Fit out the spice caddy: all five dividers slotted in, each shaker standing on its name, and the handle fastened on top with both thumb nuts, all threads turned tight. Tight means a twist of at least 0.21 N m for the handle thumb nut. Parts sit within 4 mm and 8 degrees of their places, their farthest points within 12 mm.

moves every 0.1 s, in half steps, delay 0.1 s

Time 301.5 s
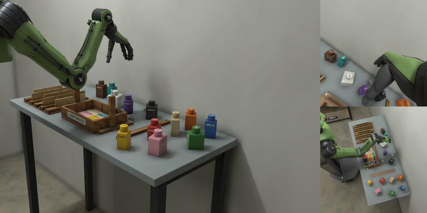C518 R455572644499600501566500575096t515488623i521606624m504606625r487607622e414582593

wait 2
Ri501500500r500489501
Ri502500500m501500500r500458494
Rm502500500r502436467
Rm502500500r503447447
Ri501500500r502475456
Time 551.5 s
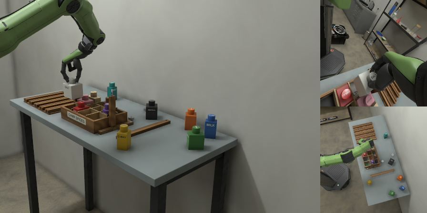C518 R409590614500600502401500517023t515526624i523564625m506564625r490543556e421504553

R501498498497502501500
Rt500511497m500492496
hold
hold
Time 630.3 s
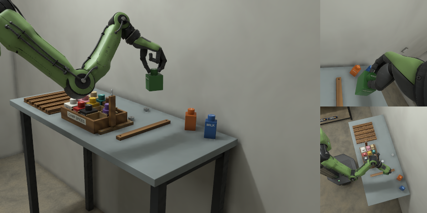C518 R497569582517599501598483505024t515526624i524564625m507565625r490543556e433573532

B448498543
R494494499501500498500 B451498539
B462499530
R507504504 B478499517
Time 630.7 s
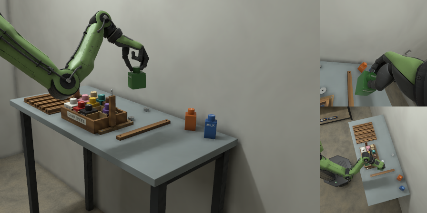C518 R478568584518598503597482516024t515526624i524564625m507565625r490543556e421573528

R507504504
hold
hold
hold
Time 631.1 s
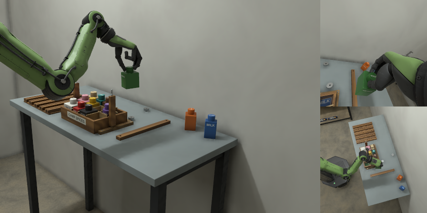C518 R474568585518598504597482519024t515526624i524564625m507565625r490543556e418573527

hold
hold
hold
hold
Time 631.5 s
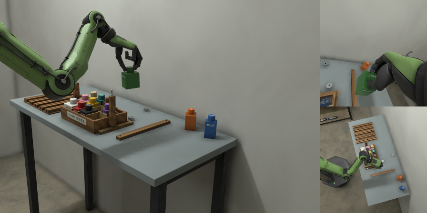C518 R474568584518598504597482518024t515526624i524564625m507565625r490543556e418573527

R500500500
hold
R496496500
R485494505500498500500
